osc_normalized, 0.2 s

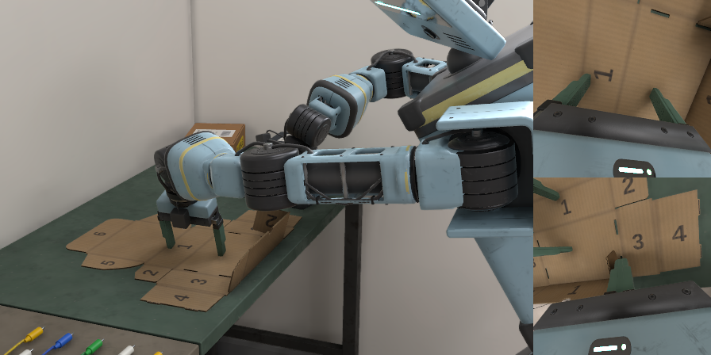R 546 -128 57, 38 12 -92, 3 -99 -12, 0. L 658 4 17, -1 -30 -95, -100 2 0, 105. Base. Camera -55 1475 680, 34 -89 -30, -94 -35 -1

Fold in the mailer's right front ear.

[-0.015, 0.127, -0.009, 0.078, 0.051, 0.027, 0.97, 0.000, 0.000, 0.000, 0.000, 0.000, 0.000, -0.91, 0.000, 0.000, 0.000]
